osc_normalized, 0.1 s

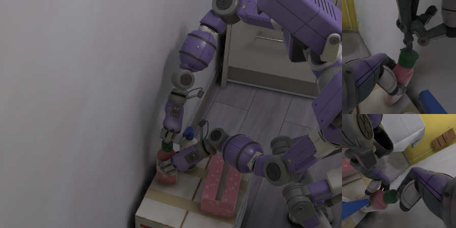R 596 -109 502, 33 5 -94, 8 99 8, 0, tips 21 44 80, 18 46 124, 6 44 75, -10 40 66. L 593 -113 393, 51 -50 -71, -70 -71 0, 42, tips 15 -19 124, 21 -78 125, 4 -74 126, -12 -70 122. Camera 710 1242 1953, -7 -71 -70, -100 7 2

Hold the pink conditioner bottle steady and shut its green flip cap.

[-0.003, -0.001, -0.031, 0.000, 0.000, 0.000, 0.99, 0.000, 0.000, 0.000, 0.000, 0.000, 0.000, 0.000, 0.000, 0.000, 0.000, 0.000, 0.000, 0.001, 0.002, -0.001, 0.000, 0.000, 0.000, 0.42, 0.000, 0.000, 0.000, 0.000, 0.000, 0.000, 0.000, 0.000, 0.000, 0.000, 0.000, 0.000]
